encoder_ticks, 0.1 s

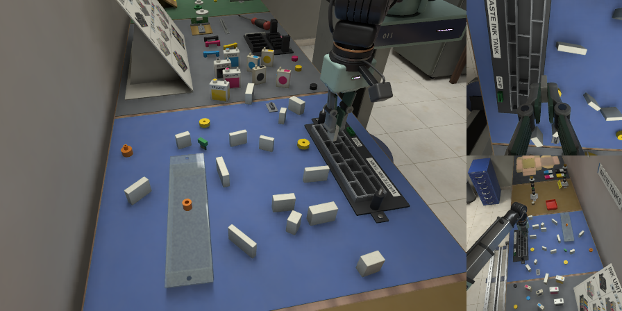R joints 39 98 132 149 0 -98 -47, 623 -460 106, 0 -1 -100, 14 -99 1, 7. Torso joints 567. Base. Camera 1093 -734 480, -74 11 -66, 17 98 -2
2488,3159,132,149,2043,937,1518,7,567,0,0,2048

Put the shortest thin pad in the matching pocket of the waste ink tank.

2432,3152,136,153,2049,945,1637,5,567,0,0,2048
